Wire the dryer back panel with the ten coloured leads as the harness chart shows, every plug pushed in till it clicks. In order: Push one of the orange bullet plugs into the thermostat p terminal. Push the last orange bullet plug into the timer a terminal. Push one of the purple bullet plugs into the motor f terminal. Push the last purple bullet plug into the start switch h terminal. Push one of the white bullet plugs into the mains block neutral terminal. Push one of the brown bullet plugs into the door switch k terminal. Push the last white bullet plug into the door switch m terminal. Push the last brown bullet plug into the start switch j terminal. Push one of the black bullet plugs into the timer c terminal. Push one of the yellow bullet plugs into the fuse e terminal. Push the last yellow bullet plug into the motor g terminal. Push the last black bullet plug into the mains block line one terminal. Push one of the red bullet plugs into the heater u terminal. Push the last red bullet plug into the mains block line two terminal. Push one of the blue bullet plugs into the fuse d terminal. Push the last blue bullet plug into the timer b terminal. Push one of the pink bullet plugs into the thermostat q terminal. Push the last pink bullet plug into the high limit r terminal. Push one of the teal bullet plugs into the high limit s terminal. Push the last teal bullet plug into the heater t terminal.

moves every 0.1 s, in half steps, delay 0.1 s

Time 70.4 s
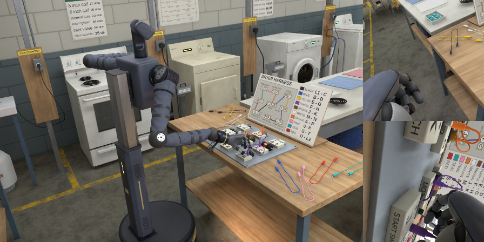C522 R575706618566545440565506575014t517527606i517568608m507544571r490541563l478540556e459665593 L430648817514594469410500457013t517473606i518433608m506456574r490460566l479461560e336597778

Rr500500502l500500502
R500498500r500500502
R495482506m500500501
R487462512r500499501l501500501
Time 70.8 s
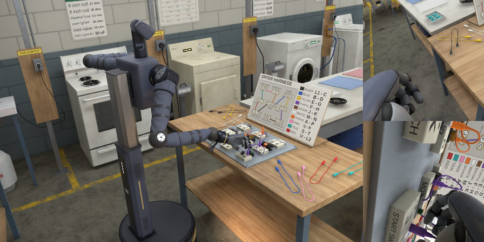C522 R574705618566545440565506575013t517527606i517567608m507543574r490541565l478540558e458665592 L430648817514594469410500457013t517473606i518433608m506456574r490460566l479461560e336597778

R480440517
R477420519
R483410514
R493412507
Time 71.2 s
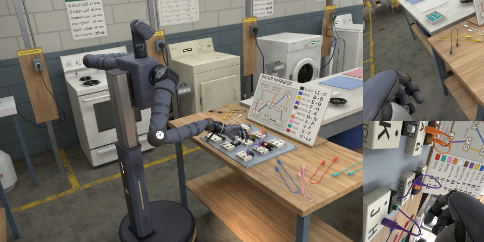C522 R570688622566545440565506576013t517527606i517567608m507544574r490540566l479540559e459659586 L430649817514594469410500457013t517473606i518433608m506456574r490460566l479461560e336597778

R500430503
R500452500e520476476
R500474500
hold
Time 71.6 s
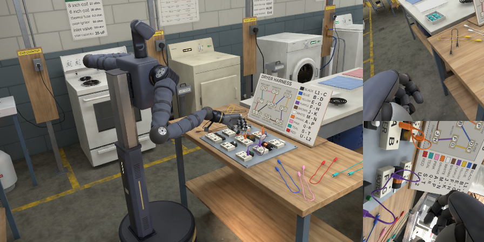C522 R570677622566545440565506576013t517527606i517567608m507544574r490540566l479540559e462654581 L430649817514594469410500457013t517473606i518433608m506456574r490460566l479461560e336597778

hold
hold
B500500501
B500500510
B500500526
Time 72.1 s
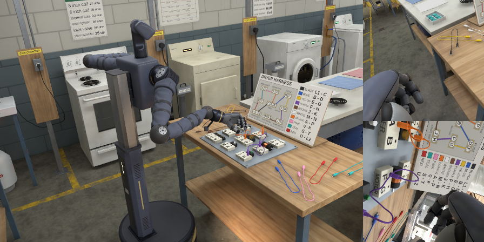C522 R570677624566545440565506576013t517527606i517567608m507544574r490540566l479540559e463654582 L429648817515594469410500456013t517473606i518433608m506456574r490460566l479461560e335597777

R501500502 L497500500 B500500543
R500500503500498500500 L496500501 B500500556
R500498503 B500500563
B500500564
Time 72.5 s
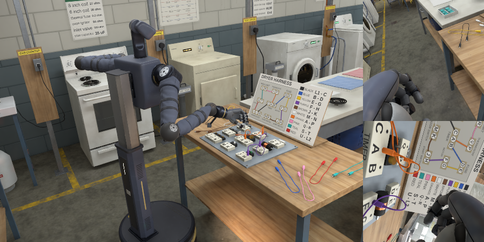C522 R578677647575545452551506586013t517527606i517567608m507544574r490540566l479540559e479653589 L407648816519594472418500443013t517473606i518433608m506456574r490460566l479461560e321597761

B500500558
B500500547
B500500532
B500500514
